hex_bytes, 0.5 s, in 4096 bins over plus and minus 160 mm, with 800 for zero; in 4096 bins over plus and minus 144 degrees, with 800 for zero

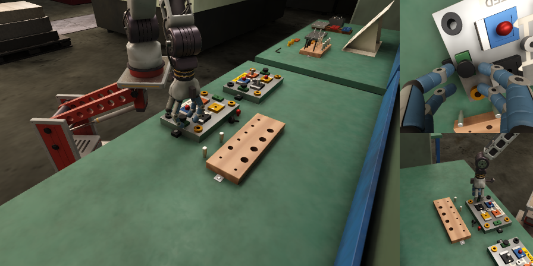R -40 443 652, 0 100 1, 82 0 57, 35, tips 18 -25 147, 18 26 147, -18 25 147, -18 -25 146. Base. Camera 503, 1 61 79, 100 -2 0

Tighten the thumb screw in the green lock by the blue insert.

86F8BE8048017FF4C1B82800800800800800800800800800800800800800800800
